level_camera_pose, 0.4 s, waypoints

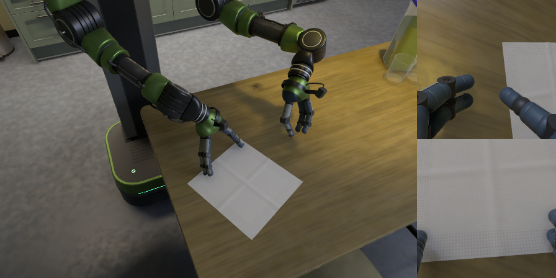R 43 687 518, 39 82 -42, -69 -4 -72, 126, tips 0 -75 146, 12 74 147, -12 74 147. L 252 615 560, 10 86 -49, -79 -23 -56, 27, tips 0 23 145, 12 -22 147, -12 -22 147. Camera 1463, 0 76 65, 100 1 0
R511672379539582458431496428126t500500500i500500500m500500500 L563654390510586451421477444027t500500500i500500500m500500500

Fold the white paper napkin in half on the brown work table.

R511675380540582459430498429126 L563654390510586451421477444028t500500501
